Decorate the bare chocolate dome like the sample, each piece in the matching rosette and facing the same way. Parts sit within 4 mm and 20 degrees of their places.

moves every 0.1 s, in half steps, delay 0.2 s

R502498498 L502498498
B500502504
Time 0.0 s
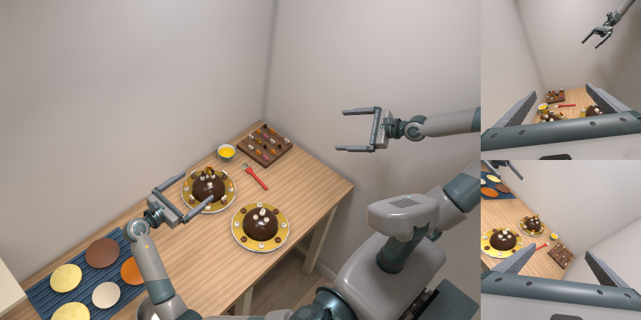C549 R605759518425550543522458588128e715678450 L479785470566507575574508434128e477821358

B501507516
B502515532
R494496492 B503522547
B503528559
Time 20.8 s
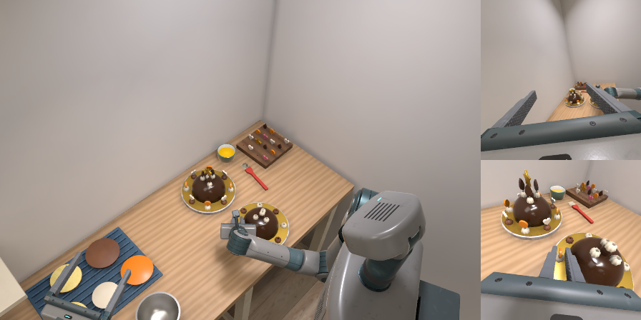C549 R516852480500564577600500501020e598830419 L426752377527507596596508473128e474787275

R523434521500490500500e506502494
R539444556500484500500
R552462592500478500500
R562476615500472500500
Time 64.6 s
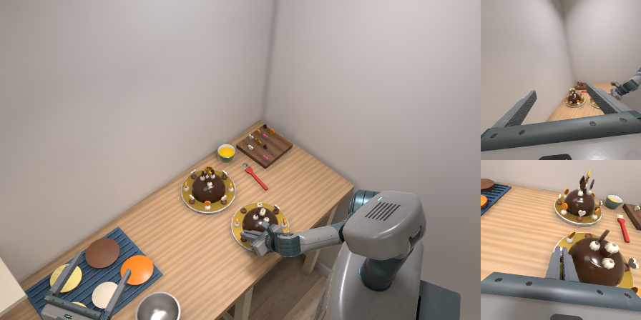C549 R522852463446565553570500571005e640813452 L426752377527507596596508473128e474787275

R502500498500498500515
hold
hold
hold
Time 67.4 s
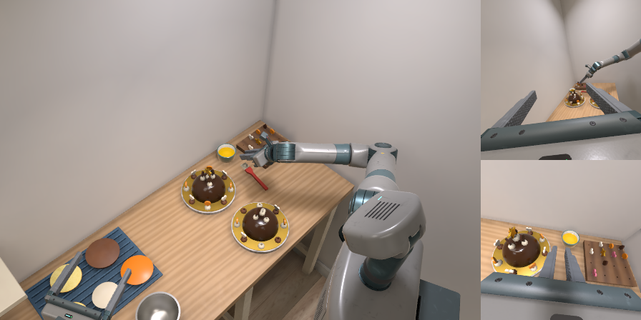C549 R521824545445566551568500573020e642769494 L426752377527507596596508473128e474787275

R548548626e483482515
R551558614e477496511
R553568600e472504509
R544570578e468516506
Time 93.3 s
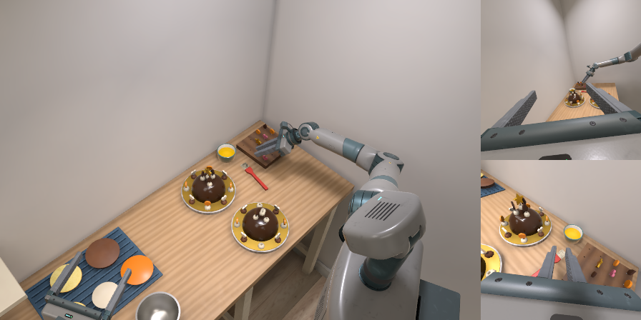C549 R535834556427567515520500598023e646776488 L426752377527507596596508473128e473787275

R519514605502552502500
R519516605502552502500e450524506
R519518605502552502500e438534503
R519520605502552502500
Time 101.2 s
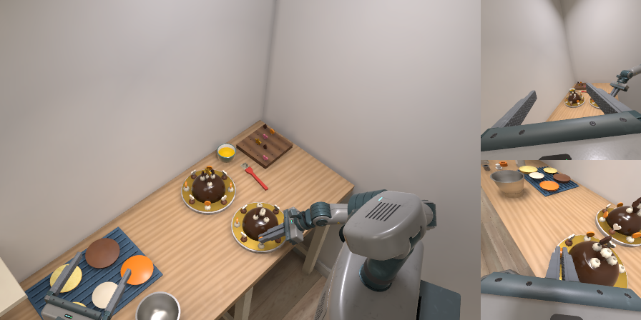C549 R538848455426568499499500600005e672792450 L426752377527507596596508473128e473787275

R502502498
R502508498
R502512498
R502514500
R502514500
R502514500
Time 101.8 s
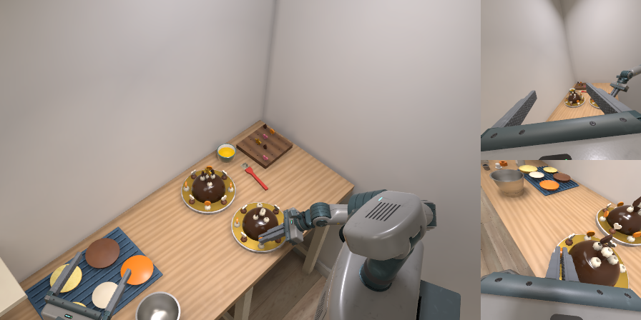C549 R538849455426568499499500600005e672792450 L426752377527507596596508473128e473787275

R502514498
R502514498
R502512498
hold
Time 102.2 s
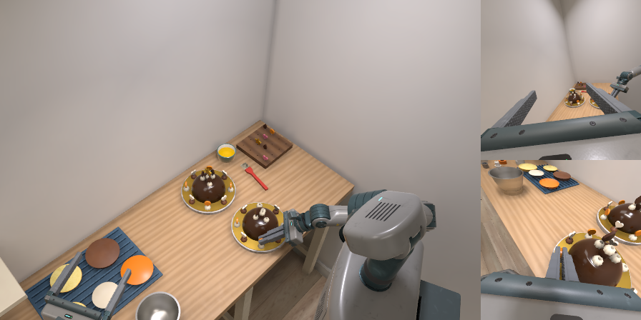C549 R538851455426568499499500600005e672793449 L426752377527507596596508473128e473787275

hold
hold
hold
R502500500500500500515
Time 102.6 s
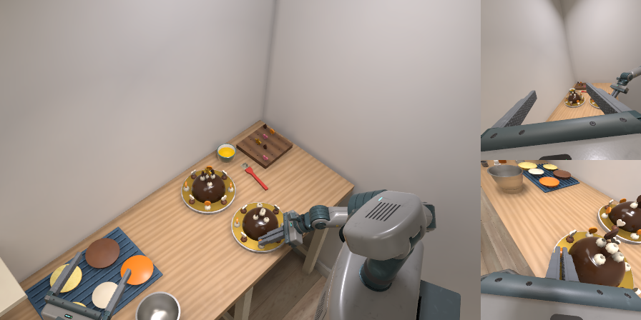C549 R538853455426568499499500600005e672793449 L426752377527507596596508473128e473787275

hold
hold
hold
R504490498
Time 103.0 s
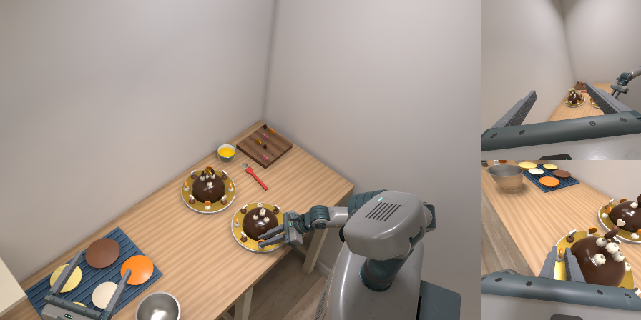C549 R538853455426568499499500600020e672793449 L426752377527507596596508473128e473787275

R508478498
R518454501
R528424507500502500500e529458515
R537406524500508500506e539444518
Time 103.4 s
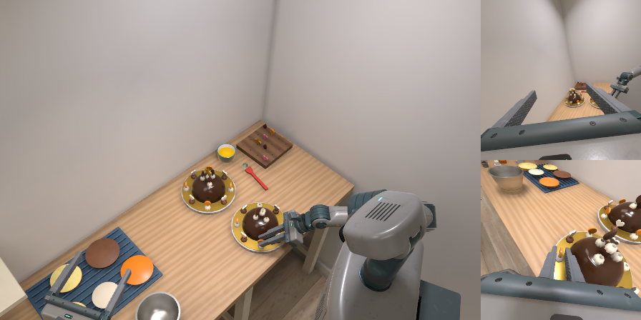C549 R539851455426568499499500600020e672793449 L426752377527507596596508473128e473787275

R543402552500514500500e541436520
R542414582500522502500e536454502
R537434610500528502500e525476489
R532454629500532502500e513494485
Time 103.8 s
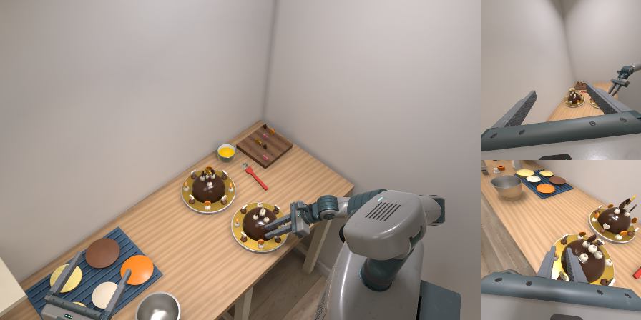C549 R544838459426568502503500600026e677785451 L426752377527507596596508473128e473787275

R527470641502534502500e502502494
R525484645502534502500
R523492647502534502500
R521498647502536502500
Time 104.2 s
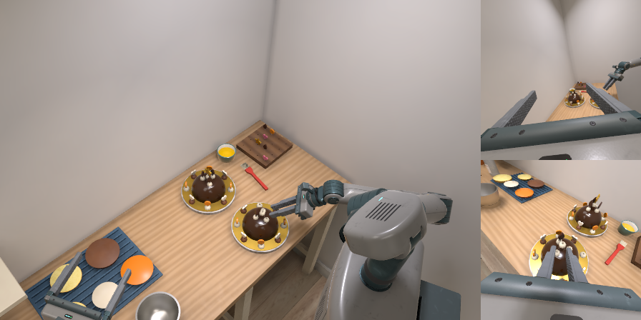C549 R548831476427567512517501599026e681781451 L426752377527507596596508473128e473787275

R519502649502536502500e471524517
R517506647500536502500
R517508647502536500500
R515508647502536500500
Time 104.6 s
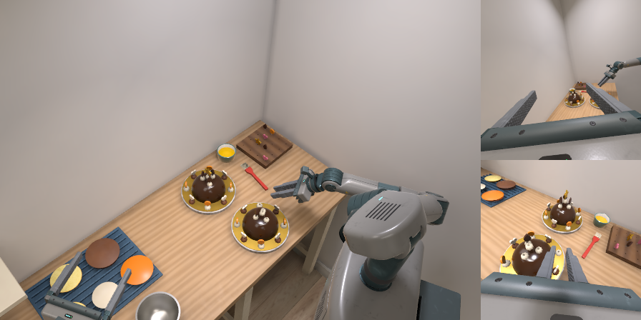C549 R551831502430566527537500593026e678784452 L426752377527507596596508473128e473787275

R515510647502536500500e449534528
R515512647502534500500
R515514645502534502500
R515514645502534502500
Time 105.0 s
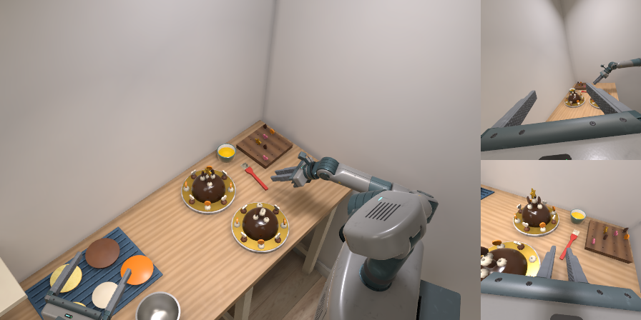C549 R553833522436566538551500586026e672788456 L426752377527507596596508473128e473787275

R515516645502536502500e430532537
R515516645502536500500
R513516644502536500500
R513516644502536500500
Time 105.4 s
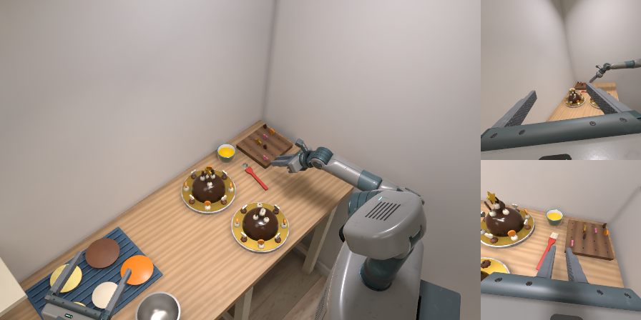C549 R555836548444565551567501574026e663792462 L426752377527507596596508473128e473787275

R513518644502536500500
R513520644502536500500e409506558
R513520644502534500500e405496565
R513520644502532500500e401490565
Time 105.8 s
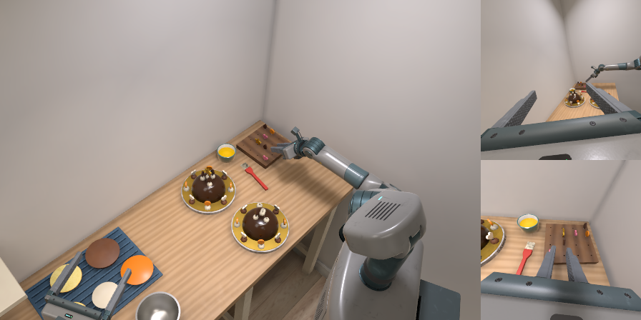C549 R557839570454565561580501560026e650796468 L426752377527507596596508473128e473787275

R511520640502530500500e393488563
R510520626502524500500
R507520608502518498500
R506518582
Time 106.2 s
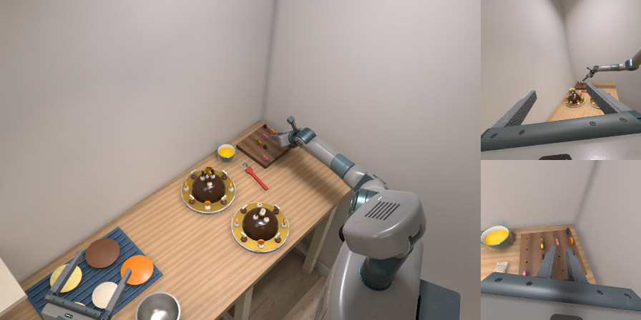C549 R558843593465565568589501546026e636795478 L426752377527507596596508473128e474787275

R503514558
R502510534
hold
hold
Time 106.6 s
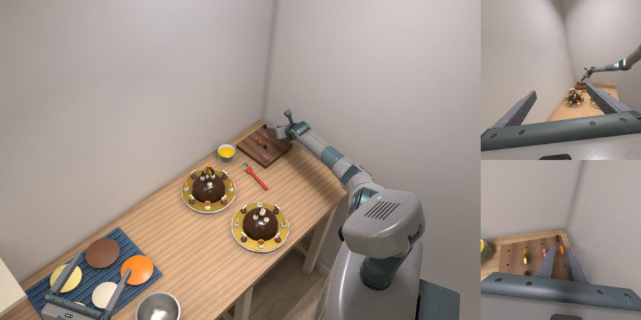C549 R559846605469565570591500541026e624792485 L426752377527507596596508473128e474787275

hold
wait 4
R500496496
R500496494
hold
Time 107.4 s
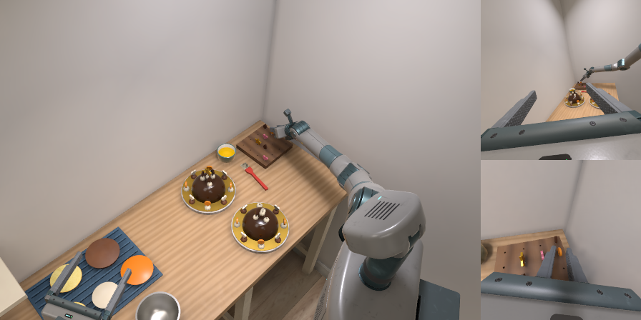C549 R559847608469565570592500540026e621791487 L426752377527507596596508473128e474787275

hold
hold
R496508508
R493520516
R489532523
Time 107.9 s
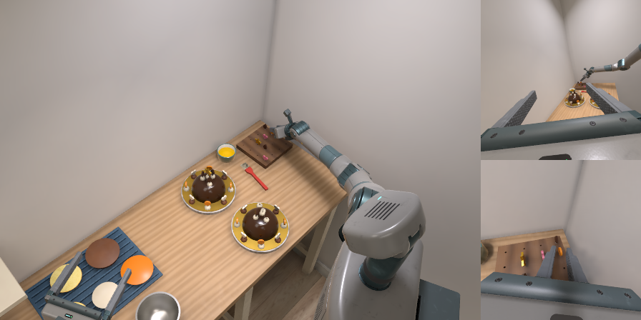C549 R559847607469565570592500540026e622791487 L426752377527507596596508473128e474787275

R489534523500500502497
R491528518
R495520512500500500497
R498512504
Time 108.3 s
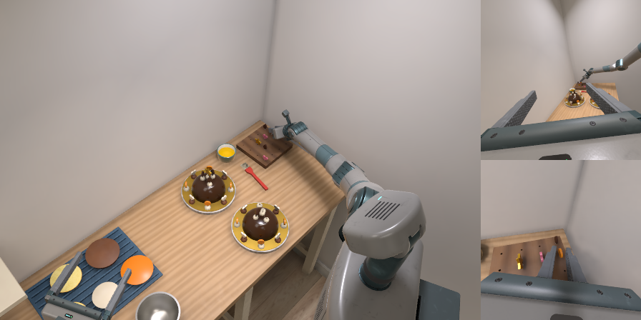C549 R557851610469565570592500540023e616790488 L426752377527507596596508473128e474787275

R500510500500500500497
R502506498
R502506498502500500497
hold
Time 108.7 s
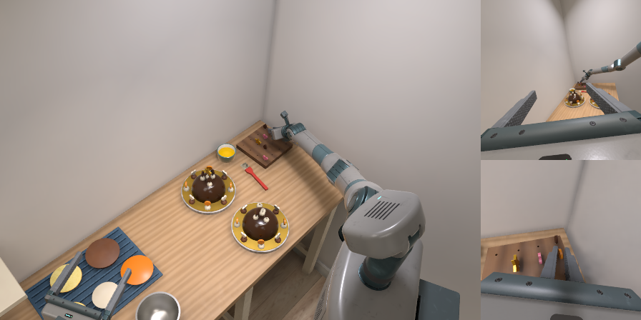C549 R557854612469565570591500540017e612789490 L426752377527507596596508473128e474787275

hold
R502498496500500500500
R502496496500500500497
hold
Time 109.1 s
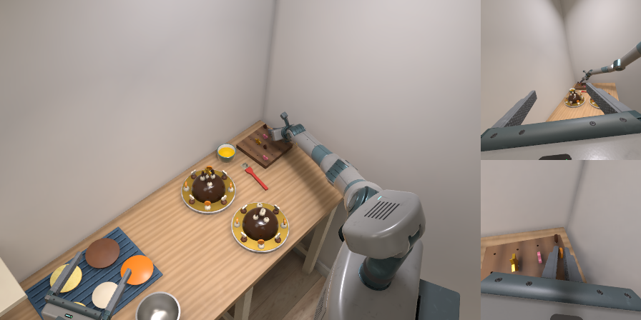C549 R557855613469564570591500540014e611789490 L426752377527507596596508473128e474787275

R502496496500500500497
hold
hold
hold
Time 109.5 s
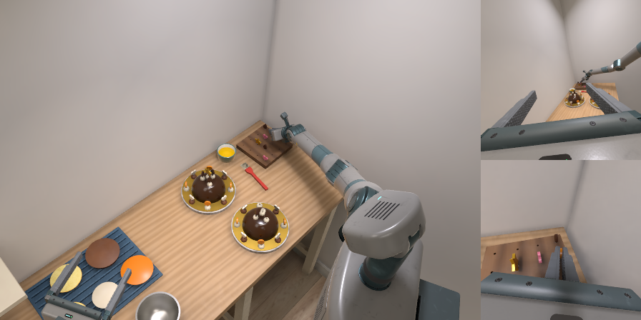C549 R557855612469564570591500540007e611789490 L426752377527507596596508473128e474787275

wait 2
R500496498500500500503
R500496498500500500503
R500494498500500500497
R502494496500500500497
hold
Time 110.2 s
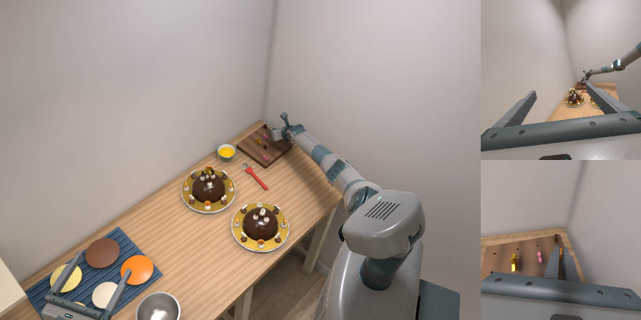C549 R557856612469564570591500540009e611789490 L426752377527507596596508473128e474787275

R502496496
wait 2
R502482496500500500508
R502464496
R502434496
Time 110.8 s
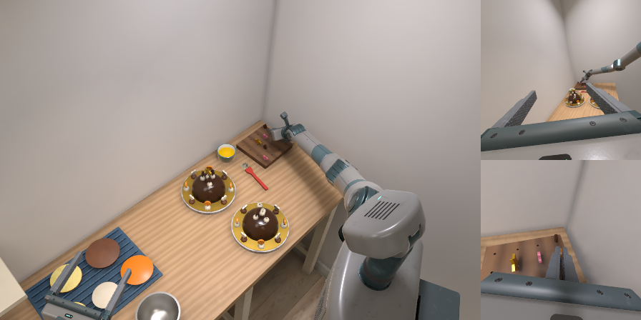C549 R557855612469564570591500540005e611789490 L426752377527507596596508473128e474787275

R500414490500496502500
R494412468500490502500
R489424436500480500500
R483444401498470500500
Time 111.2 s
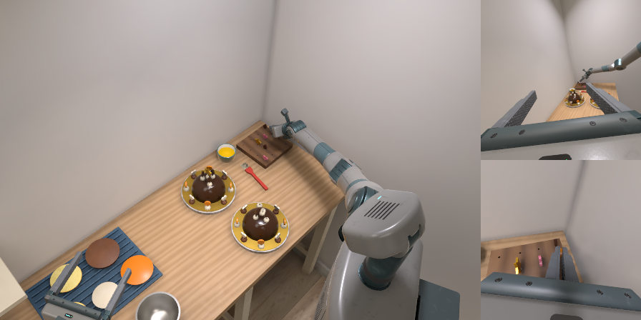C549 R557848612469565570591500540005e615788490 L426752377527507596596508473128e474787275

R478462371498460500500e613496467
R475478353498454500500e612494463
R472490343498450498500
R472496341498448498500
